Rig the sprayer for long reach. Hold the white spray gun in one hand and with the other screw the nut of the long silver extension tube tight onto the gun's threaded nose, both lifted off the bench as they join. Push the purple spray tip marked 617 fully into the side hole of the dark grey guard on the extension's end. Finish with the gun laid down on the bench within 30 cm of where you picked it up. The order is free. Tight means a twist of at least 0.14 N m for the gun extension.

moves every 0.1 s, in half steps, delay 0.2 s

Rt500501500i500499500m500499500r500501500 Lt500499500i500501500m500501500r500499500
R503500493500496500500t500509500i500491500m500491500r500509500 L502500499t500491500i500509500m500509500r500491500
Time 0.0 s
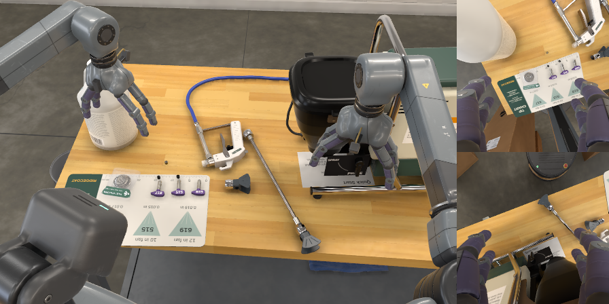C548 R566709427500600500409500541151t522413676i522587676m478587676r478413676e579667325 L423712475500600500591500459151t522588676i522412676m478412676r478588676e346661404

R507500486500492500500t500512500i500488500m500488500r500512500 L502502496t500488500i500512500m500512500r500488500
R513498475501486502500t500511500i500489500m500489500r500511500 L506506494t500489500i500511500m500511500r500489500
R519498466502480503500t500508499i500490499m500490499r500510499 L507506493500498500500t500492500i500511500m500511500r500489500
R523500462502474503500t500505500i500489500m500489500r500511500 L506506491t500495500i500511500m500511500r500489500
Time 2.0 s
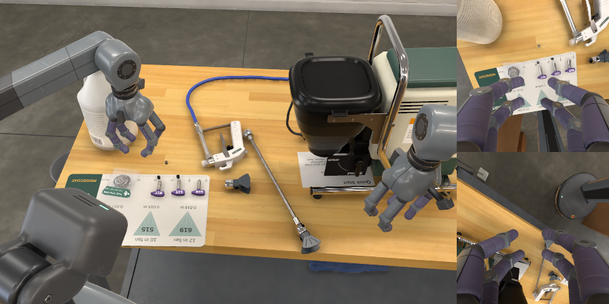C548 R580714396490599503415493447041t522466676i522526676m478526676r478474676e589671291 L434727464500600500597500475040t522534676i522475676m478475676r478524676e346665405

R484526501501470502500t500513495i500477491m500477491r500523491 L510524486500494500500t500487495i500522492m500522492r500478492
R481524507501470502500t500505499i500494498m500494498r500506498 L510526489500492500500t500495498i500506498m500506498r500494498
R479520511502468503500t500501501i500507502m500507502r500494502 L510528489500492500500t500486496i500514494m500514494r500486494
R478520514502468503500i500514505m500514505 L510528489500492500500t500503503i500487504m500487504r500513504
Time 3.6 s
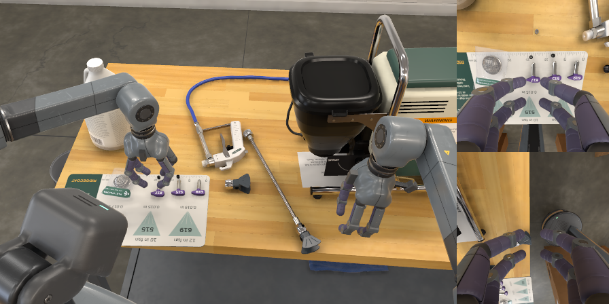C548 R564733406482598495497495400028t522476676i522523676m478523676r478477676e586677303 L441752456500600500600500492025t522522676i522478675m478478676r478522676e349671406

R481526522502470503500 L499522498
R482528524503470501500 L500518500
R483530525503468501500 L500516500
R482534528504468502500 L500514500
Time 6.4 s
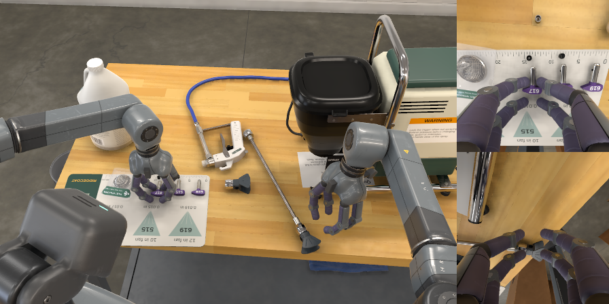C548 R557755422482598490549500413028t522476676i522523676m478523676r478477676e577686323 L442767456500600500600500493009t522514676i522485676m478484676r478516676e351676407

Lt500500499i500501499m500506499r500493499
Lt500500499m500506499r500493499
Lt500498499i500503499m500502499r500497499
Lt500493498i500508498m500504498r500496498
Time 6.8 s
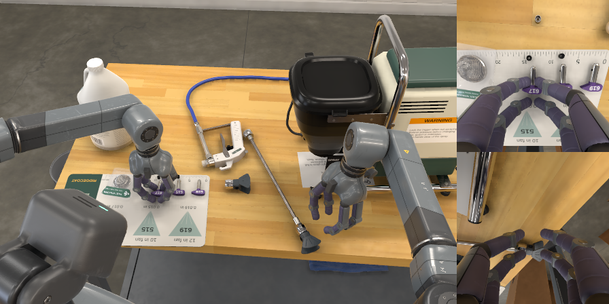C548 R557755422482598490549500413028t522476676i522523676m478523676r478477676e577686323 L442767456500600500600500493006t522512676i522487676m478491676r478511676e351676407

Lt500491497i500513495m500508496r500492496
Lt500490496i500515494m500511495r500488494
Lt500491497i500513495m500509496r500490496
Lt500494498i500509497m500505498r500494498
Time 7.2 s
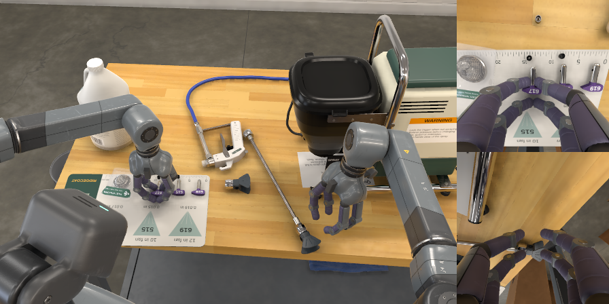C548 R557755422482598490549500413028t522476676i522523676m478523676r478477676e577686323 L442768456500600501600500493004t522511676i522488676m478493675r478509675e351676407

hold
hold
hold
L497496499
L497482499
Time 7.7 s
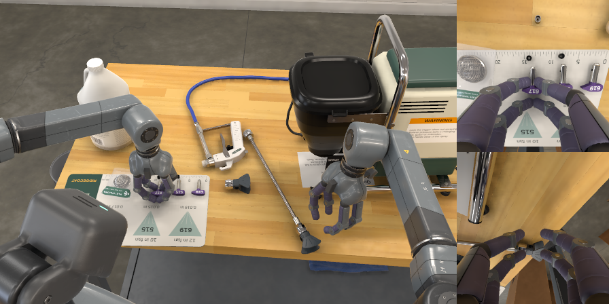C548 R557755422482598490549500413028t522476676i522523676m478523676r478477676e577686323 L442768456500600501600500493003t522510676i522488676m478493675r478509675e351676407

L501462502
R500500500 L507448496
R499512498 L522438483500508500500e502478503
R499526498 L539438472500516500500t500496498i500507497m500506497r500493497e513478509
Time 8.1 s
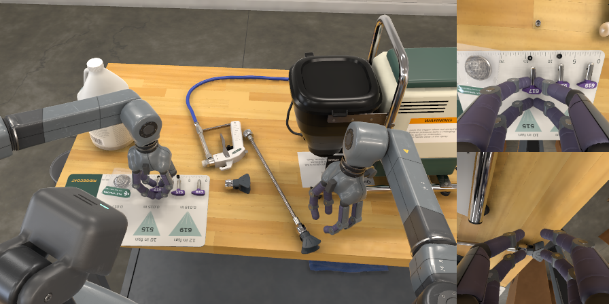C548 R557756422482598490549500413028t522476676i522523676m478523676r478477676e577686323 L442762456500600500600500493000t522508675i522490675m478493675r478509675e350675407

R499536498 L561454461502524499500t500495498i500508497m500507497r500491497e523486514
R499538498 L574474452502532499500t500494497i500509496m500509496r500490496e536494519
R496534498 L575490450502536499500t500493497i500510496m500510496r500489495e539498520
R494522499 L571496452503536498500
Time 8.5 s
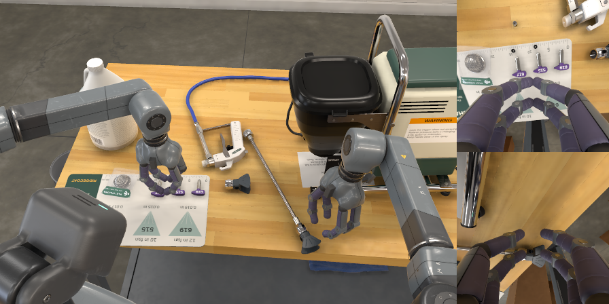C548 R556761422482598490549500413028t522476676i522523676m478523676r478477676e577687324 L452751449501600501598499479000t522507675i522492675m478493675r478508675e353671408

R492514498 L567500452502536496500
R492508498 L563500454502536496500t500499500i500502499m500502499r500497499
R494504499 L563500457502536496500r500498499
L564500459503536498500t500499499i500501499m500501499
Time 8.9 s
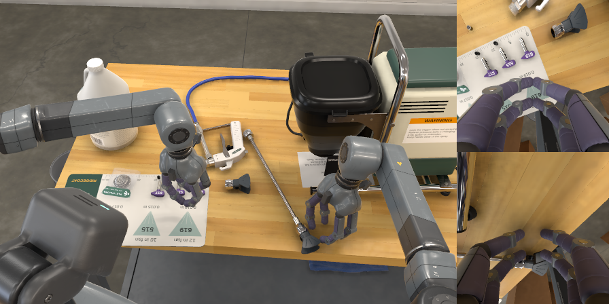C548 R555766422482598490549500413028t522476676i522523676m478523676r478477676e576690323 L468750438503600503588499453000t522507675i522492675m478493675r478508675e362671413

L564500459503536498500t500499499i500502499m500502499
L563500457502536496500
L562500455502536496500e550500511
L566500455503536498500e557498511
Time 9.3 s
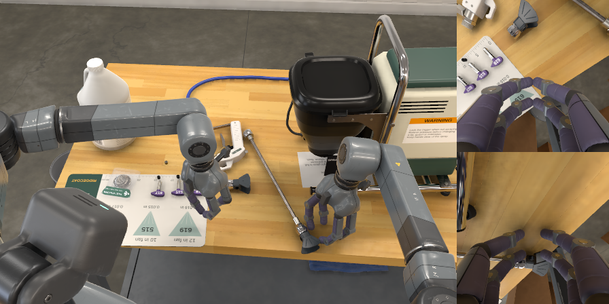C548 R555767422482598490549500413028t522476676i522523676m478523676r478477676e576690323 L482750429506600504572499430000t522508675i522491675m478492675r478509675e372672416

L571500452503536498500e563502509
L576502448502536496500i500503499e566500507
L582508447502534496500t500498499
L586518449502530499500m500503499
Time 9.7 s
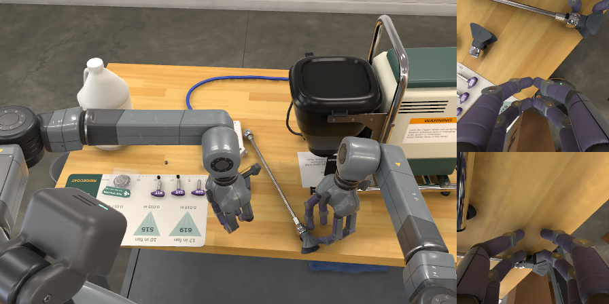C548 R555767422482598490549500413028t522476676i522523676m478523676r478477676e576690323 L497750418508600504549500413000t522508675i522491675m478492675r478509675e385672418

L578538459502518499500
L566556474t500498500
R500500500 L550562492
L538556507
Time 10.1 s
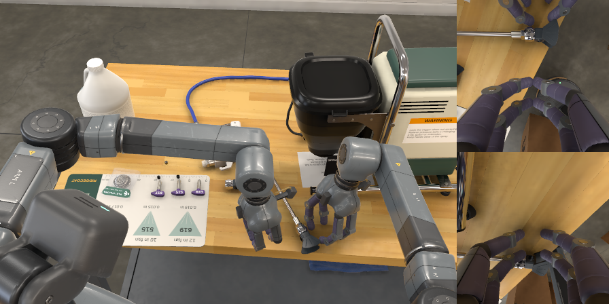C548 R555767421482598490549500413028t522476676i522523676m478523676r478477676e576690323 L515756408510599504533500406000t522508675i522492675m478492675r478509675e403674419

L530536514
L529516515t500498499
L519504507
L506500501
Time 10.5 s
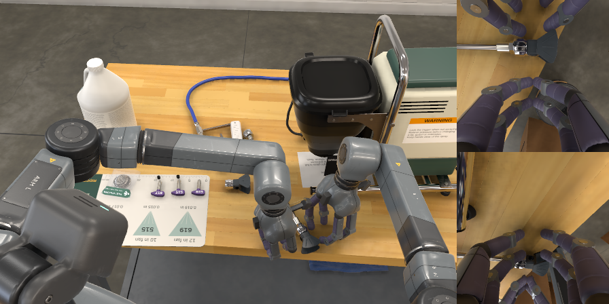C548 R555767422482598490549500413028t522476676i522524676m478523676r478477676e576690323 L524766410510599504533500406000t522508676i522491675m478492675r478509675e413680416

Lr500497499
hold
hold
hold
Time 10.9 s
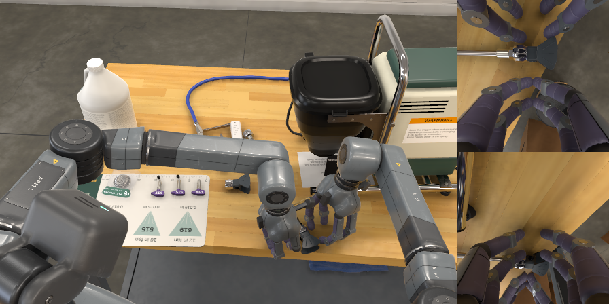C548 R555767421482598490549500413028t522476676i522523676m478523676r478477676e576690323 L526766410510599504533500406000t522508675i522491675m478492675r478509675e415681416

L493482497t500499499i500502499m500502499r500498499
L482462497t500504500i500497500m500497500r500503500
L463444502500496500500t500509501i500492501m500491501r500508501
L443438511498488501500t500510501i500490501m500489501r500509501
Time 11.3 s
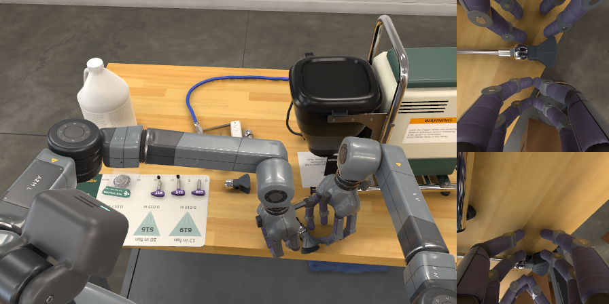C548 R555767421482598490549500413028t522476676i522523676m478523676r478477676e576690323 L525764410510599504533500406000t522508675i522491675m478492675r478509675e414680416

L426448526497478502500
L416468540497468502500r500504500
L418484546495464503500
L422494545495462503500
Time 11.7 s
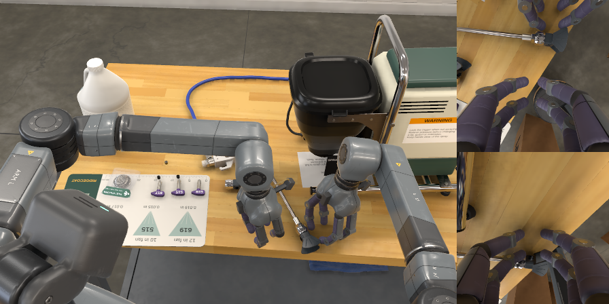C548 R555767421482598490549500413028t522476676i522523676m478523676r478477676e576690323 L511752414510599505545500411017t522518676i522482676m478482676r478517676e402674419

L427498542495462503500
L432500542498464504500
L433500541498464504500
L433498541496462505500
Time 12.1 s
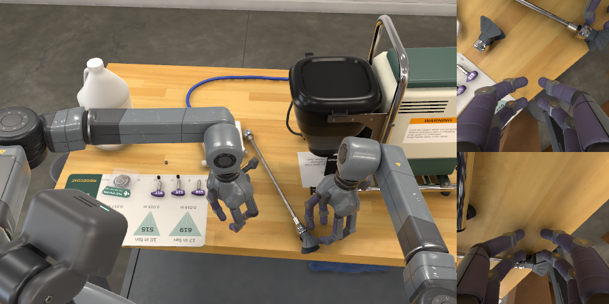C548 R555767421482598490549500413028t522476676i522524676m478523676r478477676e576690323 L494751424507600504568498427018t522518676i522481676m478481676r478518676e386673419

L433498541495462503500e453492490
L433498541497462502500
L432500542498464504500
L430500543498464504500
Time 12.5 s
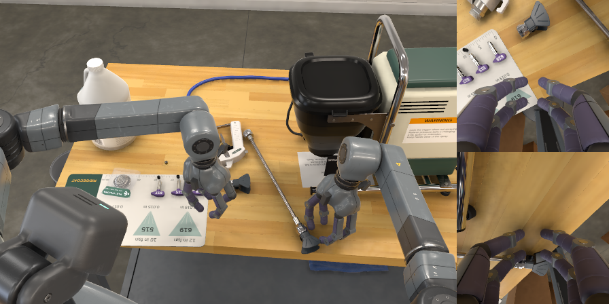C548 R555766422482598490549500413028t522476676i522524676m478523676r478477676e576690323 L479750433504600502586498450018t522518676i522481676m478481676r478519676e374672417

L428498547498462504500
L422498548497462502500
L415500552497466502500
L410506553498472504500
